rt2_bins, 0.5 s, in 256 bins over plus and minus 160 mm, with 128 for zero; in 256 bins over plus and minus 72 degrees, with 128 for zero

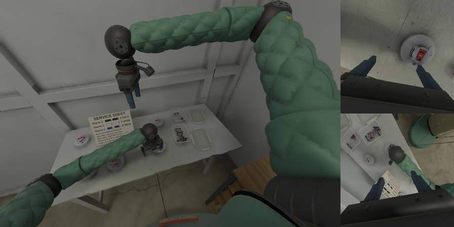R 568 1 474, 0 0 -100, -94 35 0, 72. L 553 -33 60, 1 0 -100, 19 -98 1, 110. Base. Head -17 42. Camera 144 -24 759, 70 -22 -68, -29 -96 0

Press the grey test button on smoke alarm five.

0 128 128 128 128 128 128 88 125 131 112 128 128 128 0 128 128 128 128 128
